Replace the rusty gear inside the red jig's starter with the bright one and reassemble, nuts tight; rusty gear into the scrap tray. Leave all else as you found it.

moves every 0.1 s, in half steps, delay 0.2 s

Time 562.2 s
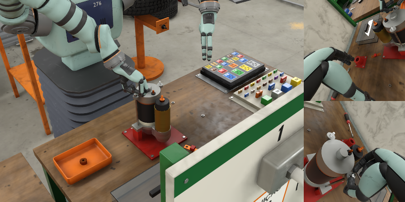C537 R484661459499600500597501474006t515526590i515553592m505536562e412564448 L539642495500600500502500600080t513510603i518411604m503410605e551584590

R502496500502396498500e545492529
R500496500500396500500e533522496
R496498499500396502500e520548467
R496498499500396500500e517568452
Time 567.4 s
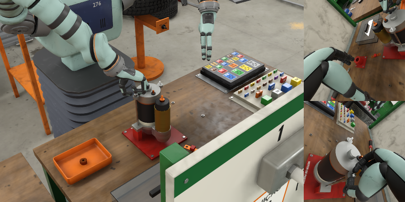C537 R485661459501600500596500529006t515526590i515552592m505536562e417561452 L539642495500600500502500600080t513510603i518411604m503410605e551584590

R496500499502394502500e517564454
R494498497500414502500i501494500e512562458
R494498499498456502500
R497498504500486500500t499500500e502516490
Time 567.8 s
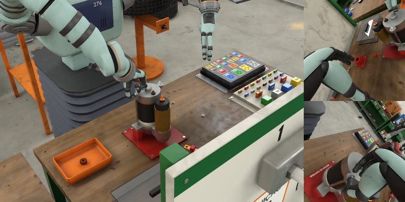C537 R485661459500600500542500591006t515526591i515552592m505536562e421572445 L539643495500600500502500600080t513510603i518411604m503410605e551584590

Rt500501500i500499499
R496498501500500500500t500504498i500497497m500500499
Rt501508497i501494496m500500497
R498498500t500509496i501493496
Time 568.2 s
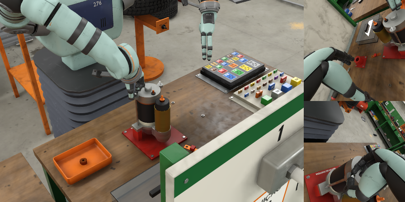C537 R485661460500600500536500593004t515526591i516548592m505536562e421574444 L539642496500600500502500600080t513510603i518411604m503410605e551584590

Rt500507498m500500497
Rm500500497
hold
R498498500500504500500m500500497
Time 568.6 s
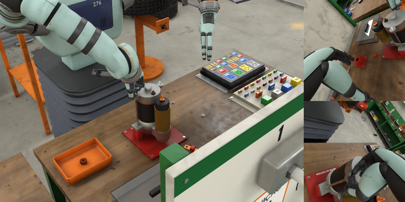C537 R485661460500600500536500593001t515529590i515547591m505537559e421574444 L539643495500600500502500600080t513510603i518411604m503410605e551584590

R500498500500536500500
R500498500500578500500
R498498500500600498500t500507497m500500498
R498498500500604498500
